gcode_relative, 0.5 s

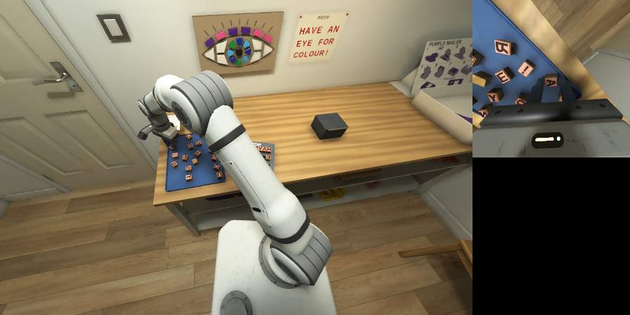R 488 473 32, 0 0 -100, 44 90 0, 32. Camera -3 153 620, 59 2 -80, 3 -100 0

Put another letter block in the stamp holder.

G91 G1 X-0.3 Y0.1 Z-0.4 A0.0 B0.0 C0.0 S1.9
